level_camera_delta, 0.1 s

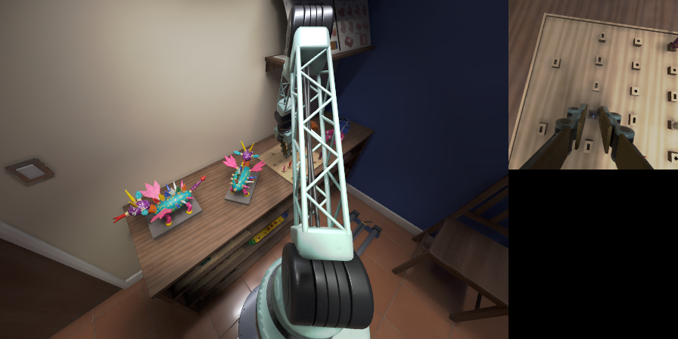R 237 781 964, 20 97 17, 65 0 -76, 26. Camera 832, 0 70 71, 100 0 0

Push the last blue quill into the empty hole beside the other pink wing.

R500500500500500500500
